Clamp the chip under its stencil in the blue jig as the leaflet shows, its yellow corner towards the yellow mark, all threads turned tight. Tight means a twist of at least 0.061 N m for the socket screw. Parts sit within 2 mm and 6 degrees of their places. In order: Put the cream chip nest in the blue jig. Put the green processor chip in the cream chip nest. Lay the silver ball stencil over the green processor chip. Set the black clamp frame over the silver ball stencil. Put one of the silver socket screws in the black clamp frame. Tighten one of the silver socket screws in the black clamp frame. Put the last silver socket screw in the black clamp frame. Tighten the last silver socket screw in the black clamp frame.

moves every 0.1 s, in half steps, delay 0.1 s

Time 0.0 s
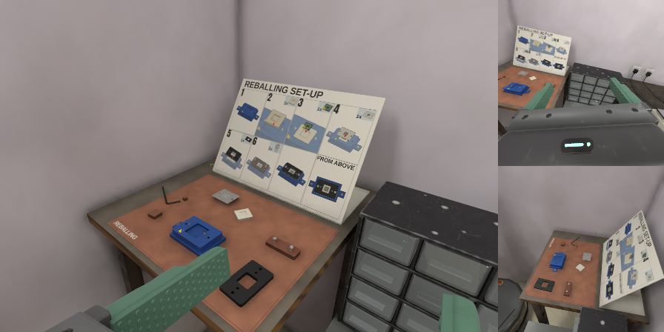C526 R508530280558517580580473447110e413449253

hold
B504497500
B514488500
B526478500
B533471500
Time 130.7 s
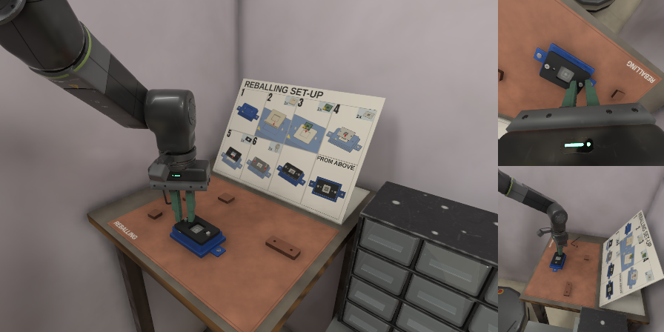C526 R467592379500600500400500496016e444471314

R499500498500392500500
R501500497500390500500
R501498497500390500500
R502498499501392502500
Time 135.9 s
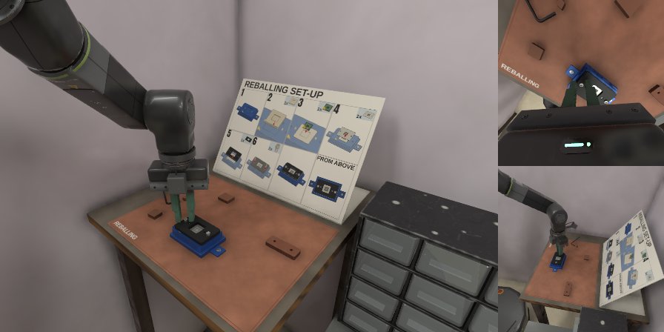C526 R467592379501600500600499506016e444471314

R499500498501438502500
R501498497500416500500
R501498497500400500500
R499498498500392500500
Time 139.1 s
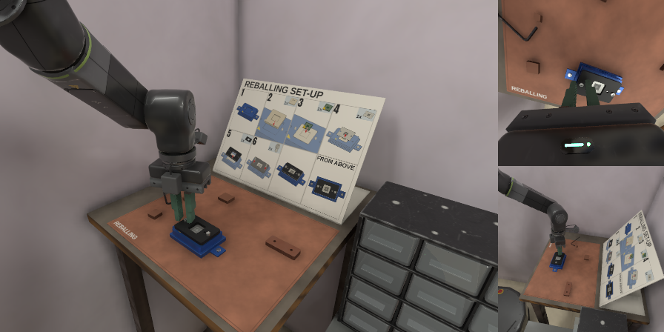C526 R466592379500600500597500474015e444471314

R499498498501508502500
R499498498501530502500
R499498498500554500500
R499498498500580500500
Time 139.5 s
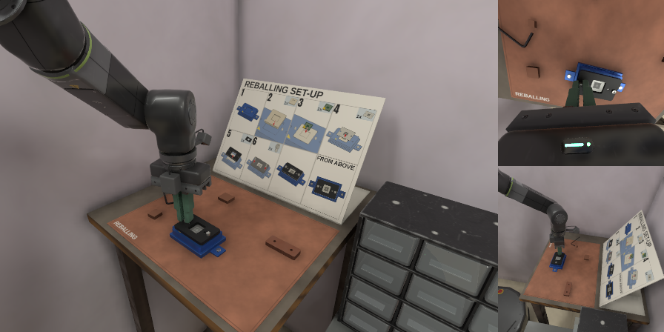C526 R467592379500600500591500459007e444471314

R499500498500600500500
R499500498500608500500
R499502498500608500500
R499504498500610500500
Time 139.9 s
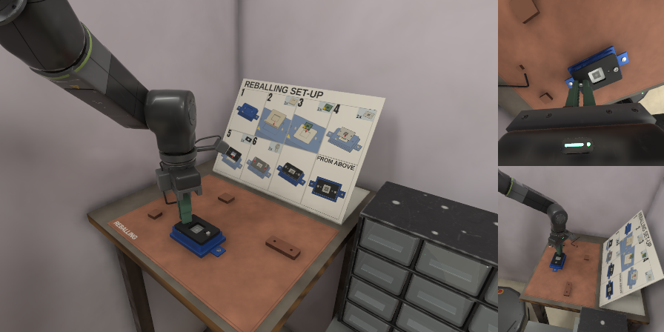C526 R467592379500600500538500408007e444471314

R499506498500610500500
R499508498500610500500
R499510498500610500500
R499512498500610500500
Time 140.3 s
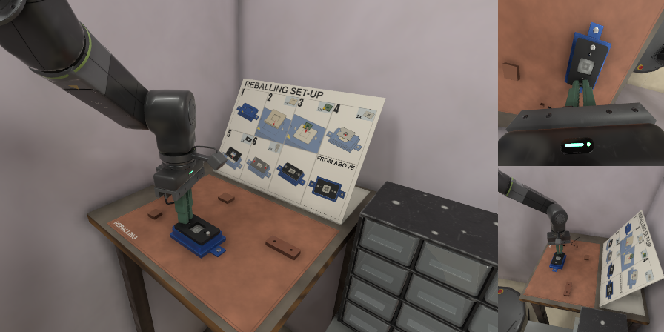C526 R467592379500600500457500410007e444471314

R499514498500610500500
R499514498500610500500
R499514498500608500500
R499514498500608500500
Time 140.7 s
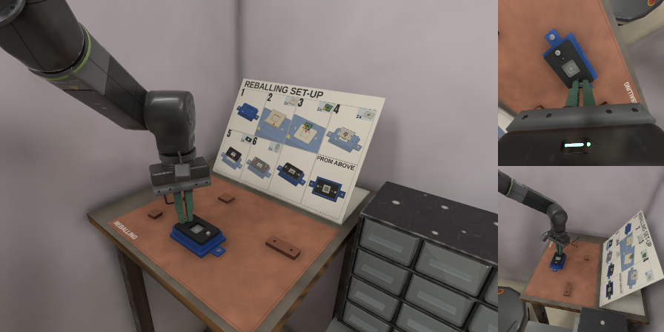C526 R467593379501600500404501471007e444472314

R499514498501610502500
R498514497501610502500
R498514497499610503500
R498514497499610503500
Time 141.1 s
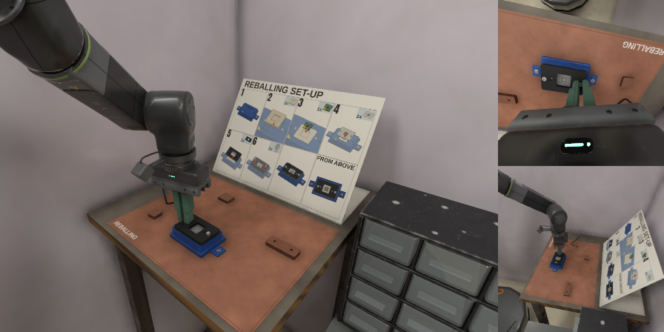C526 R467593379501600501414500551007e444472314

R498514497498612501500
R498514497500612500500
R499514498500610500500
R499514498501608502500
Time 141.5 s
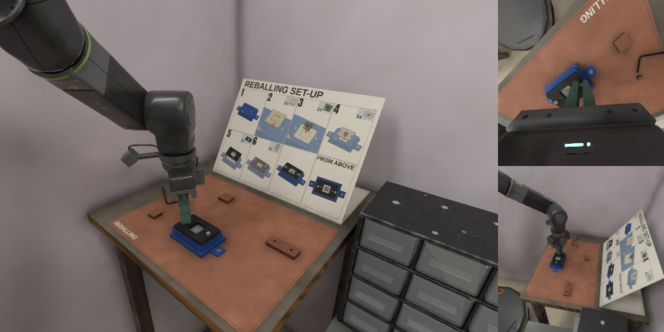C526 R467593379501600501482500598007e444472314

R499514498501610502500
R499514498500612500500
R499514498498610501500
R499516498500610500500
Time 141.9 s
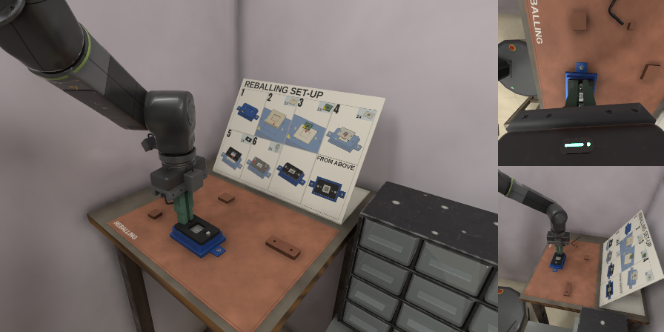C526 R467593379501600500560500580007e444472314

R499514498500604500500
R499510498500578500500
R499506496500550500500
R499502496500538500500
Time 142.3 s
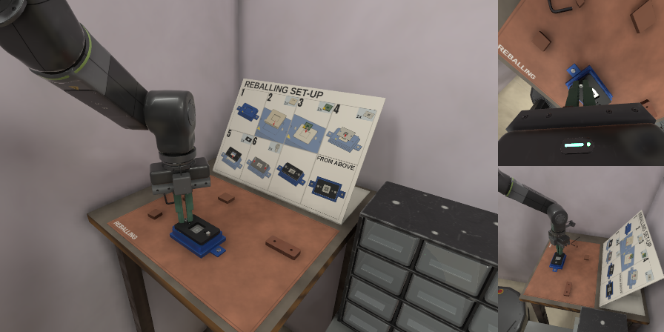C526 R467593379501600500597499525007e444472315

R499498496500532500510
R498498497500518500509
R498498497501506502500
hold
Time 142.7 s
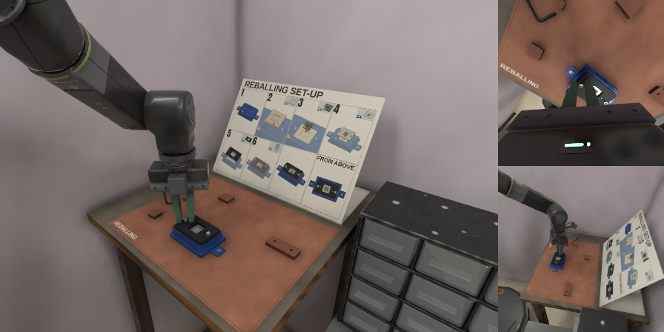C526 R466593379501600500600499507017e444471314

R502498499500500500500
hold
R501498497
hold
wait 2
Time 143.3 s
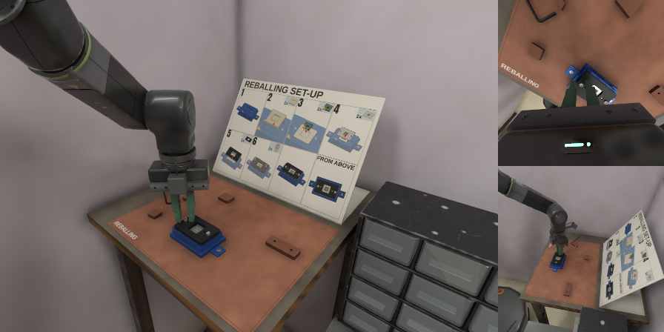C526 R467592379500600500600500507016e444471314

hold
R499500498500472500500
R499500498500440500500
R499498498500414500500
R501498497500398500500
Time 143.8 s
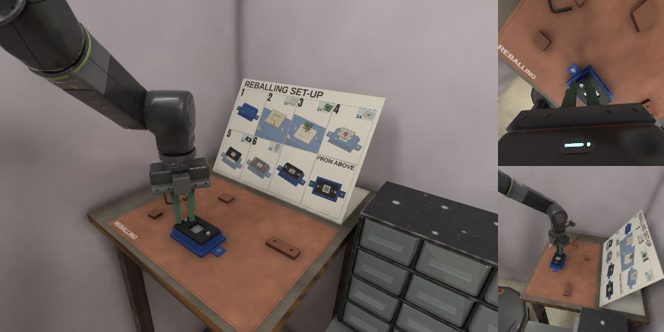C526 R466592379500600500593500536016e444471314

R501498497500392500500
R501498497500392500500
R499498498500392500500
R499500498500390500500
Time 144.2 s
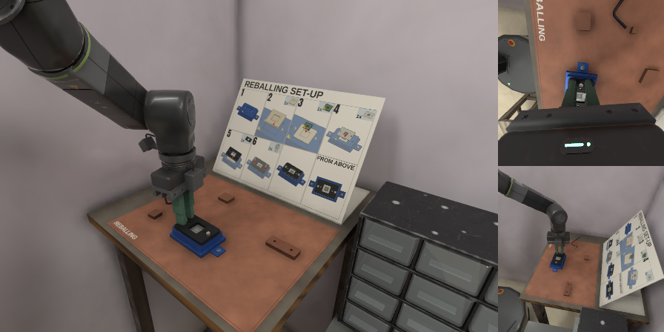C526 R467592379500600500537500593016e444471314

R499500498500390500500
R501498497498390501500
R501498497498390501500
R502498499500392500500
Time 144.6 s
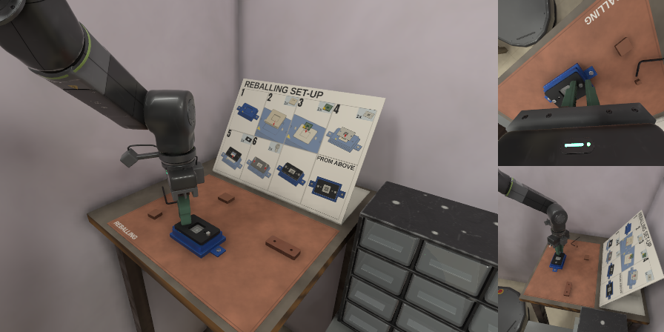C526 R467592379500600500455500589016e444471314

R499498498500392500500
R499498498500390500500
R501500497500390500500
R501500497500392500500
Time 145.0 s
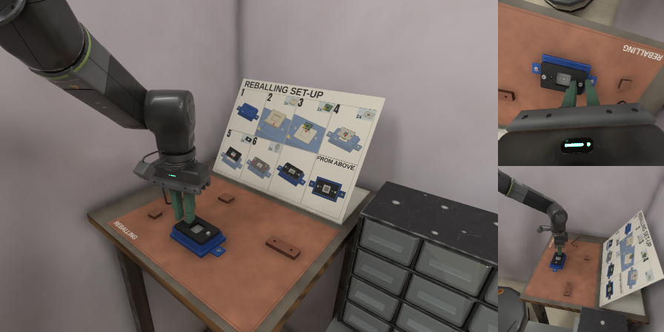C526 R466592379500600500404500527016e444471314

R499498498500392500500
R499498498500390500500
R501498497500390500500
R501498497500390500500
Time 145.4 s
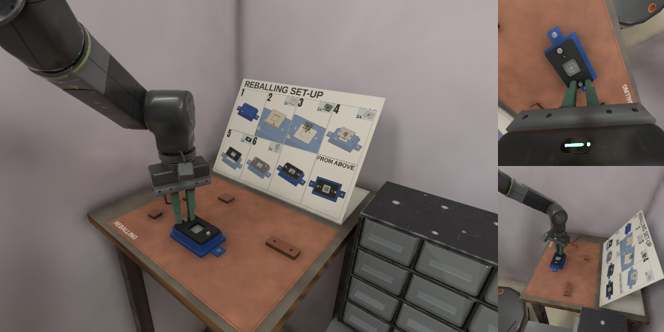C526 R466592379500600500416500446016e444471314

R499498498500390500500
R499498498500392500500
R501500497500392500500
R502500499500390500500
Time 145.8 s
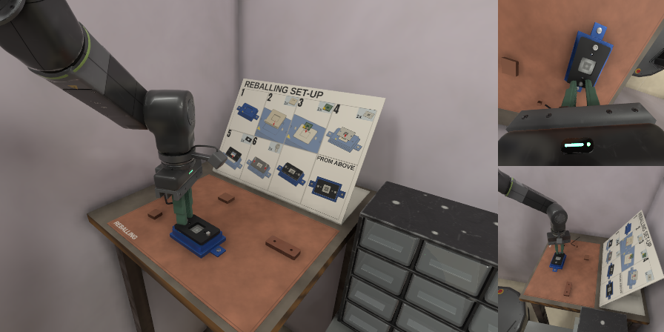C526 R466592379500600500483500401016e444471314

R502498499500390500500
R499498498500390500500
R499498498501392502500
R501498497501394502500
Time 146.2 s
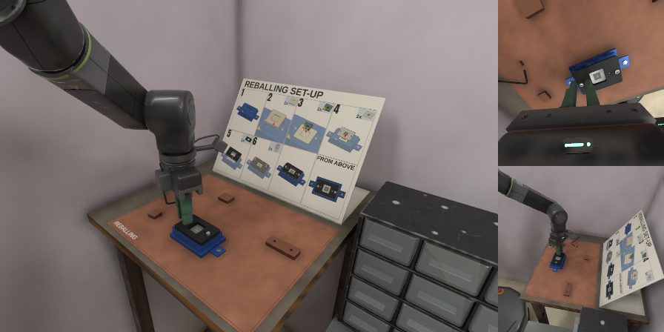C526 R466592379500600500562500422016e444471314

R501498497500408500500
R499498498500430500484
R499498498500462500500
hold
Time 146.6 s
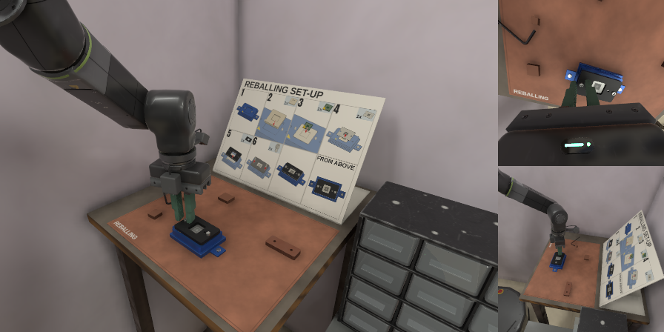C526 R466592379500600500596500472016e444471314

R501500497500502500500
R501500497500508500500
R499500498500528500500
R499500498500554500500
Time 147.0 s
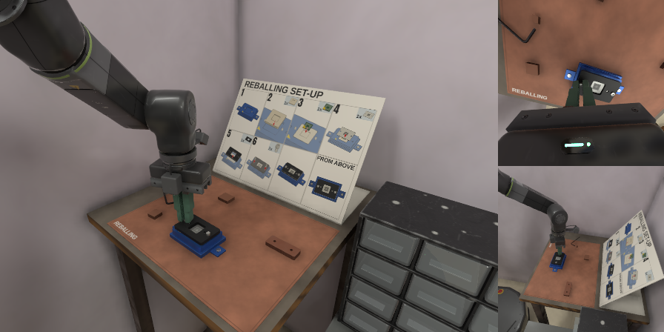C526 R467592379500600500595500468007e444471314

R499500498500580500500
R498500497500600500500
R499500498502608499500
R499502498502610499500
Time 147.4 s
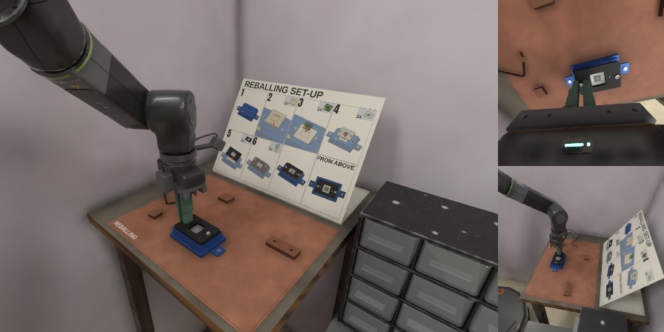C526 R467592379500600500557500418007e444471314

R499504498500610500500
R499506498500610500500
R499508498500610500500
R499508498500610500500
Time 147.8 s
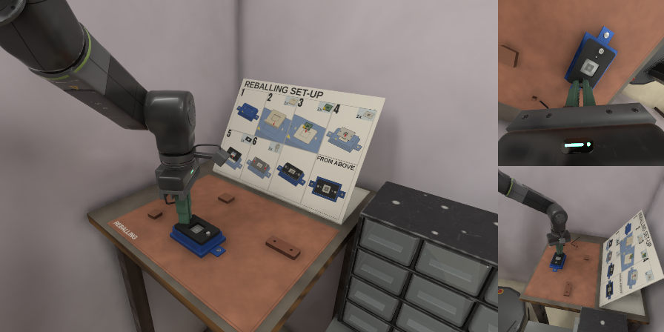C526 R467593379500600500477500403007e444471314

R499510498500610500500
R499512498500610500500
R501514497501610502500
R501514497501610502500
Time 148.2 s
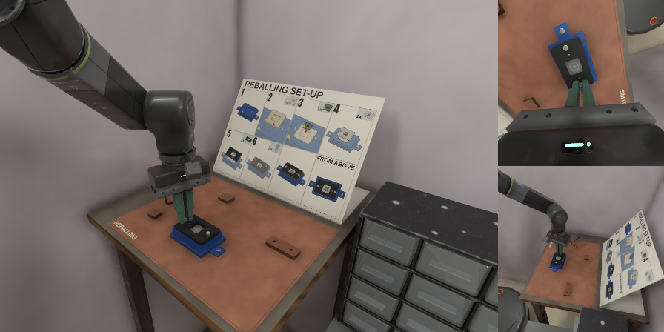C526 R467593379501600500412501452007e444472314

R499516496498610501500
R498516497498610501500
R498516497498610501500
R498516497498610501500
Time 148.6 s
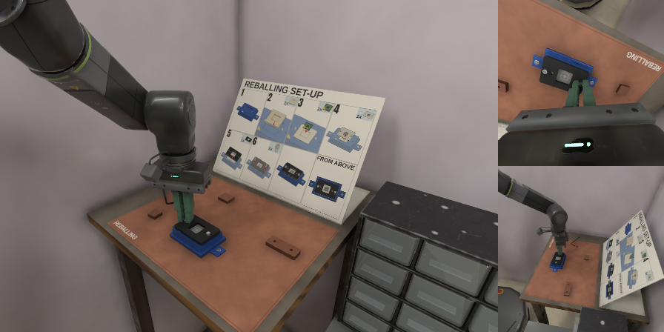C526 R467593379501600501406500533007e444472315

R498516497500610500500
R498516497501610502500
R498516497501610502500
R498516497498610501500
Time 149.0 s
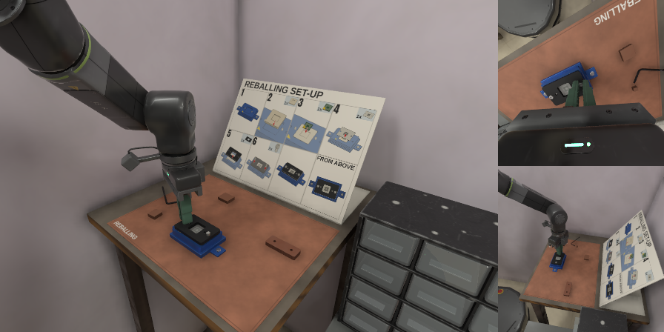C526 R467593379500600501461500592007e444472314

R497516499498610501500
R497516499501610502500
R499516498501612502500
R499516498500612500500
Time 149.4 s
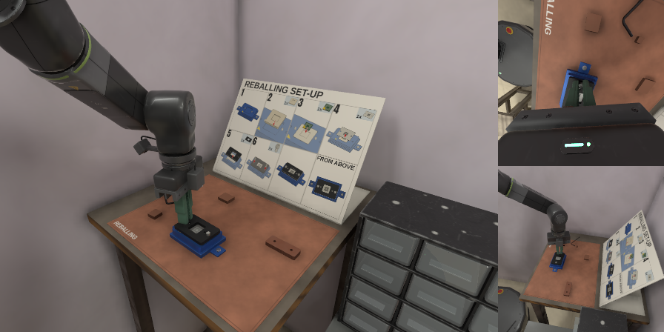C526 R467593379500600500542500591007e444472315

R499516498500610500500
R499514498500604500500
R501510497500578500500
R499506496500550500500
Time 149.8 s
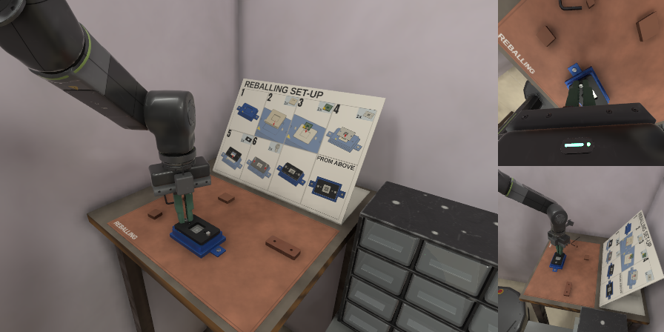C526 R467593379500600500594499534007e444472314

R499502496500536500500
R499498496498532501510
R498498497498520501509
hold
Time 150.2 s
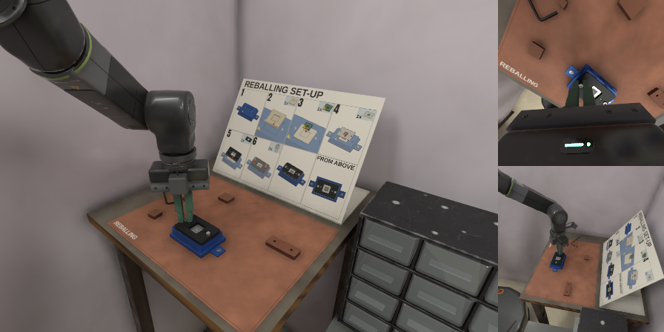C526 R467593379500600500600500508007e444472314

hold
hold
R501498497
hold
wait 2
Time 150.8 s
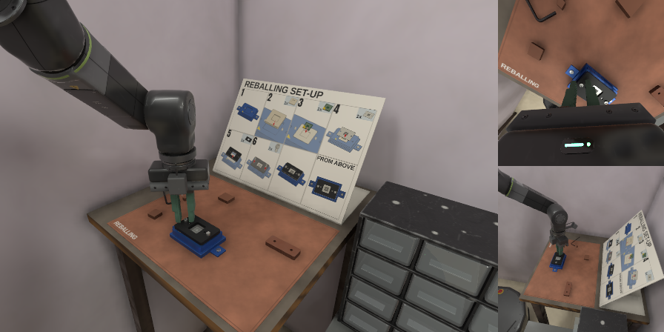C526 R467592379500600500600500507016e444471314

R499488498
R499474496500500500534
R498450489500494500500
R495434482500486500500
R492440474500480500500
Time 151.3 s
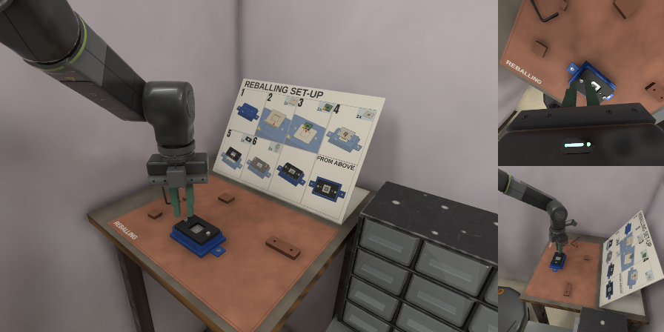C526 R466587378500600500600500509017e444469311

R492458469500478500500
R492466469500478500500
R492464469500476500500
R489460466500474500500
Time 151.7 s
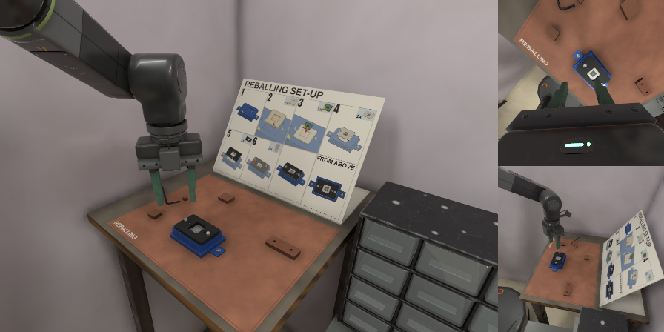C526 R465576372500600500597500524050e442463301

R489460462500472500500
R492470469500478500500
R495482482500486500500
R499492491
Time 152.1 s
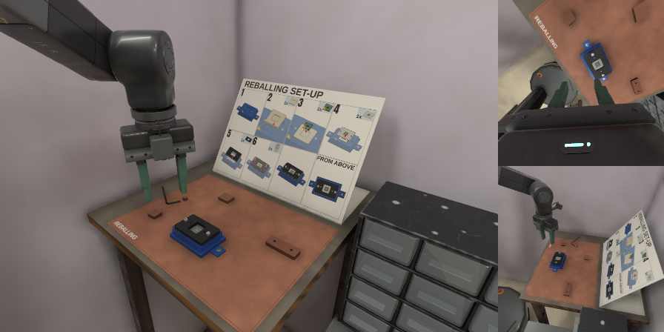C526 R462568365501600501591499542050e441458291

hold
hold
hold
hold
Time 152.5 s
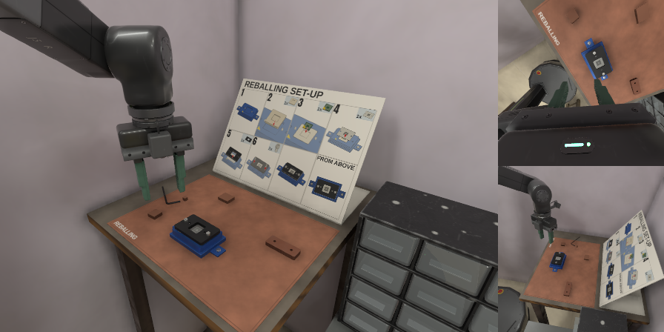C526 R462567364501600500589499545050e441458290

hold
hold
hold
hold
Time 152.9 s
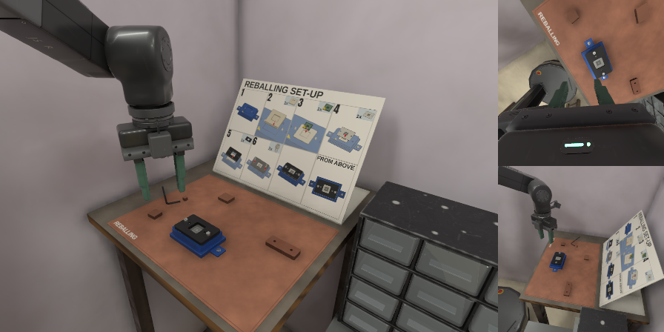C526 R462567365500600500589499545050e441458290

hold
hold
hold
hold
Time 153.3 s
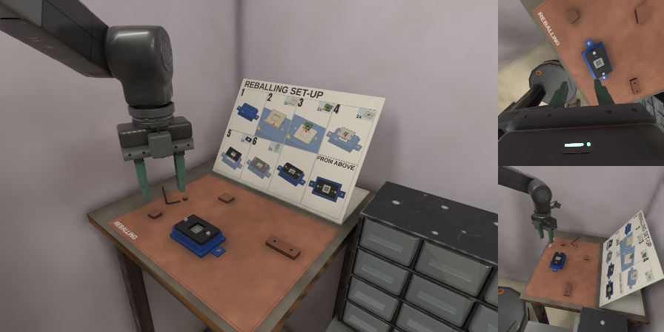C526 R462567365500600500589499545050e441458290

done
